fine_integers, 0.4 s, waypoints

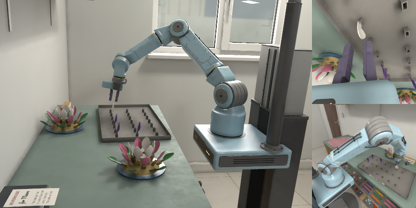R 553 -310 101, 15 -3 -99, -97 16 -16, 19. Base. Camera 580 1236 508, -15 -95 -27, -99 14 4
55302,-30965,10073,-19642,23163,-1880,1901,0,0,0

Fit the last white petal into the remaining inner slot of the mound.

55629,-32147,9597,-19654,23162,-1943,1900,-1,69,1
